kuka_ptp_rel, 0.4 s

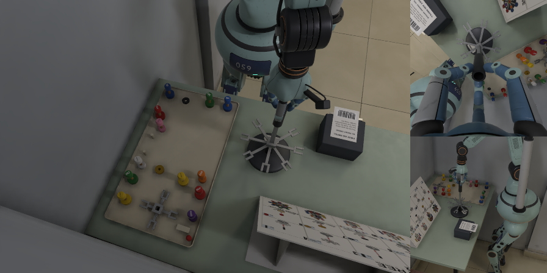R joints -21 8 122 -1 45 84, 359 139 1054, 0 2 -100, 47 -88 -2, 20, tips 0 -19 146, 16 9 146, -14 8 146. Torso joints 313. Base. Camera 775 122 1677, -41 -20 -89, -32 95 -7

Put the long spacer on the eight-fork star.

PTP_REL {A1 0.02, A2 1.06, A3 0.61, A4 -0.03, A5 -1.66, A6 0.03}
GRIP(5.1)
